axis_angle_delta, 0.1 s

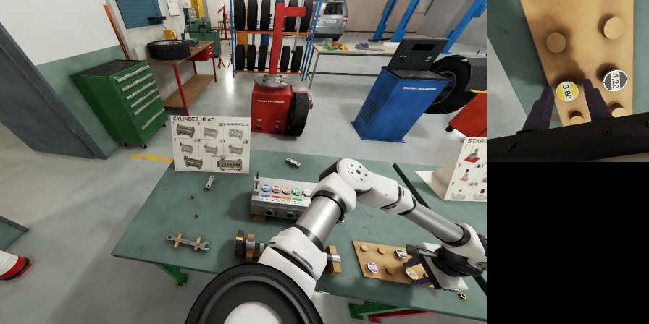R 462 -531 832, 1 1 -100, 100 0 1, 41. Base. Camera 251 12 1477, 71 10 -69, 14 -99 0

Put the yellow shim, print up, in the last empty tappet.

position: 0.0 0.0 0.0; gripper: 0.2
base: 0.0 0.0 0.0
